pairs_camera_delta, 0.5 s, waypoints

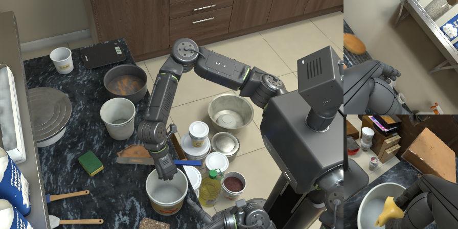R -10 199 1178, -4 42 91, 50 79 -34, 19, tips 13 12 105, 17 44 106, 3 44 107, -11 40 103, -23 40 92. L 28 284 933, -88 -38 28, 47 -76 44, 81, tips 13 10 103, 18 -89 104, 3 -89 105, -11 -90 102, -24 -88 86. Camera 1255, 1 -62 -79

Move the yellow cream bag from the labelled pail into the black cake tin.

R: position x=-52 y=-113 z=+89 rotation rx=-6.0 ry=+12.8 rz=+30.8 grip=-15 thumb thumb_x=+1 thumb_y=+24 thumb_z=-5 index index_x=-1 index_y=-12 index_z=-5 middle middle_x=+1 middle_y=-8 middle_z=-4 ring ring_x=+0 ring_y=-1 ring_z=-1 little little_x=+0 little_y=+0 little_z=+0 | L: position x=+0 y=-1 z=+0
